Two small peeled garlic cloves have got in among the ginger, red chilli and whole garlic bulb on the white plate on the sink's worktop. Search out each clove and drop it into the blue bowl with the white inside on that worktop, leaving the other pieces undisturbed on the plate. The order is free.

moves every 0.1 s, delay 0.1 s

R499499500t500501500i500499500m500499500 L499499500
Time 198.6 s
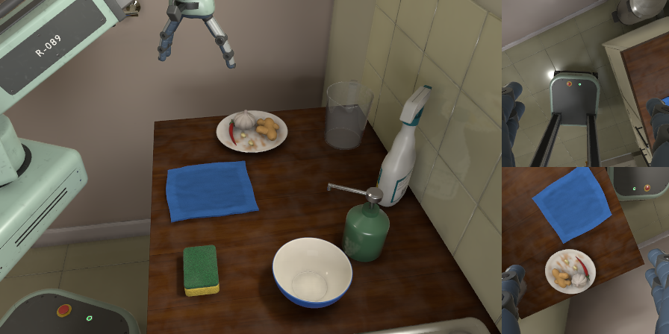C541 R471603460500600500404500530126t500425646i512574647m488574647e452552447 L396604516500600500595500470126t500575645i512426647m488426647e379552499

R500501501t500512500i500488500m500488500
R502503503500498500500
R505507506500497500500t500511499i500489499m500489499
R509512509500495500500t500507499i500490499m500490499
R513518513500494500500t500506500i500489500m500489500
R517524517500493500500t500506500i500488500m500488500
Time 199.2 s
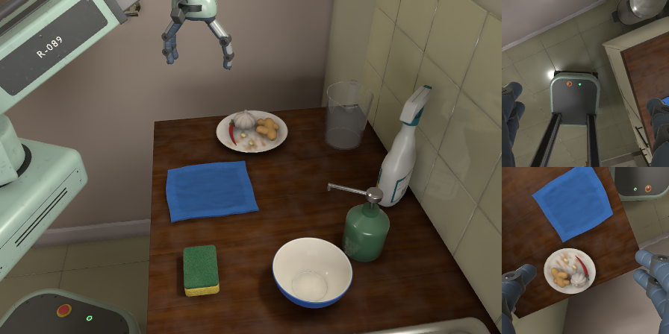C541 R473606462500600500403500526101t500440645i512557646m488557646e455555449 L396604516500600500595500470126t500575645i512426647m488426647e379552499

R521529520500493500500t500506500i500488500m500488500
R523533522500493499500t500507500i500488500m500488500
R524536523500493499500t500508500i500488500m500488500
R524538523500493499500t500509500i500488500m500488500
R524539523500492500500t500509500i500488500m500488500
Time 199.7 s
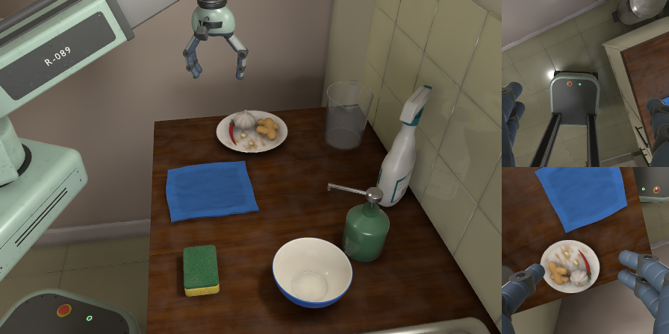C541 R482619470500600499401500516073t500450646i512540647m488540647e463566457 L396604516500600500595500470126t500575645i512426647m488426647e379552499

R524539522501492500500t500509500i500488500m500488500
R522540521501493500500t500509500i500488500m500488500
R521541520501493499500t500511500i500488500m500488500
R520542519500493499500t500512500i500489500m500489500
R518544518500493499500t500512500i500495500m500495500
